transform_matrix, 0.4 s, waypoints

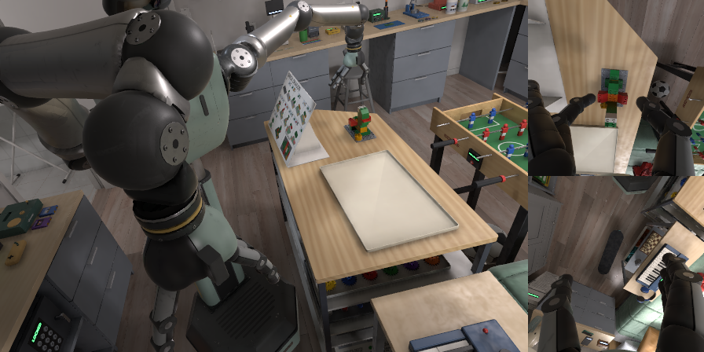R 631 -262 1284, 0 0 -100, 0 100 0, 126, tips 0 -75 145, 23 74 147, 0 74 147, -23 74 147. L 56 872 1012, -1 -1 -100, 56 83 -1, 60, tips 0 40 145, 23 -102 129, 0 -38 147, -23 -101 131. Base. Camera 870 -324 1631, -65 47 -60, 68 71 -17
right matrix: -1.000 0.000 0.002 0.631 0.000 1.000 -0.001 -0.262 -0.002 -0.001 -1.000 1.284; gripper: 0.126; thumb: 0.000 -0.075 0.145; index: 0.023 0.074 0.147; middle: 0.000 0.074 0.147; ring: -0.023 0.074 0.147
left matrix: -0.830 0.558 -0.007 0.056 0.558 0.830 -0.005 0.872 0.003 -0.008 -1.000 1.012; gripper: 0.060; thumb: 0.000 0.040 0.145; index: 0.023 -0.102 0.129; middle: 0.000 -0.038 0.147; ring: -0.023 -0.101 0.131
base: 0.000 0.000 0.000

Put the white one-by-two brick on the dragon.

right matrix: -1.000 0.000 0.002 0.631 0.000 1.000 0.000 -0.262 -0.002 0.000 -1.000 1.284
left matrix: -0.830 0.558 -0.009 0.049 0.558 0.830 -0.001 0.878 0.007 -0.006 -1.000 1.015; index: 0.023 -0.103 0.129; ring: -0.023 -0.104 0.129
